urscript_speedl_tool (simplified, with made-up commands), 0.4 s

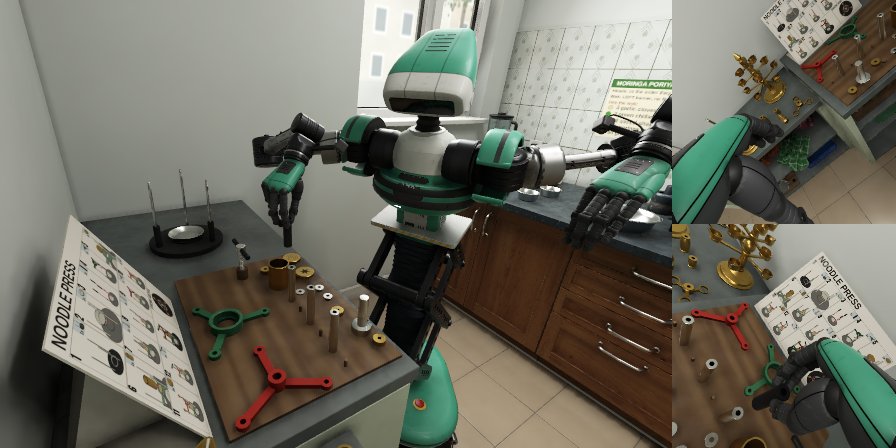R -97 303 719, 0 100 -1, -47 -1 -88, 12, tips 15 34 124, 24 60 125, 6 60 125, -11 43 56, -22 42 51. L 447 218 518, -1 100 0, 90 1 43, 96, tips 15 12 123, 21 -106 124, 4 -106 125, -13 -107 122, -28 -104 102. Base. Camera 539, 2 39 92, 100 -5 0

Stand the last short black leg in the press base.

right: speedl(in_tool([-0.218, -0.059, -0.065, 0.01, -0.01, 0.24]), a=5)
right: rq_move(255)
right: set_thumb([0.000, 0.000, 0.000])
right: set_index([0.000, 0.000, 0.000])
right: set_middle([0.000, 0.000, 0.000])
right: set_ring([0.000, 0.000, 0.000])
right: set_little([0.000, 0.000, 0.000])
left: speedl(in_tool([0.000, 0.000, 0.000, 0.00, 0.00, 0.00]), a=5)
left: rq_move(0)
left: set_thumb([0.000, 0.000, 0.000])
left: set_index([0.000, 0.000, 0.000])
left: set_middle([0.000, 0.000, 0.000])
left: set_ring([0.000, 0.000, 0.000])
left: set_little([0.000, 0.000, 0.000])
set_base([0.000, 0.000, 0.000])
